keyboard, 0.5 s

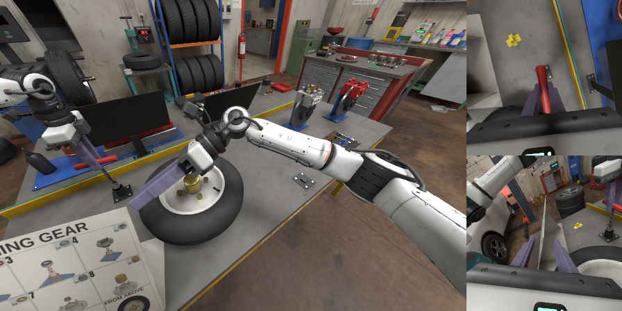R -194 291 185, -78 40 -49, -25 51 82, 50. L -466 385 371, 0 100 0, -39 0 92, 21. Base. Head 0 43. Camera 1366, 0 68 73, 100 0 0

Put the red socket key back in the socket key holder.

R> a56 f19 s32 i1 q2 j1 L> s1 x21
